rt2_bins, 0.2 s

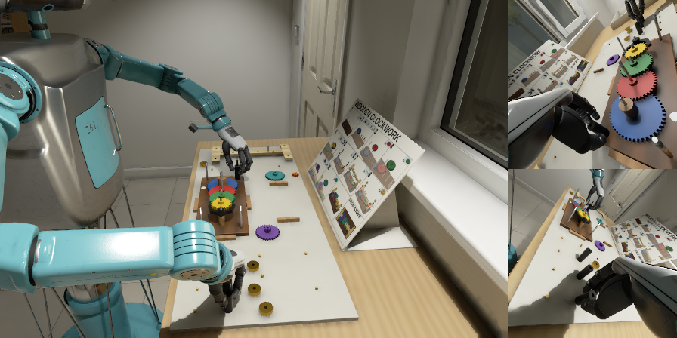R 455 -382 50, 0 0 -100, 50 87 0, 9, tips 15 34 124, 24 56 125, 6 58 125. L 485 137 59, 5 -4 -100, -77 64 -6, 26, tips 15 -26 124, 24 -67 126, 6 -68 125. Base. Camera 480 -863 564, 5 89 -45, 100 -6 -1

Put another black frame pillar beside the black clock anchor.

0 128 128 128 128 128 128 255 128 128 129 128 128 128 128 128 128 128 128 128 128 128 128 184 128 128 128 128 128 128 128 128 128 128 128 128
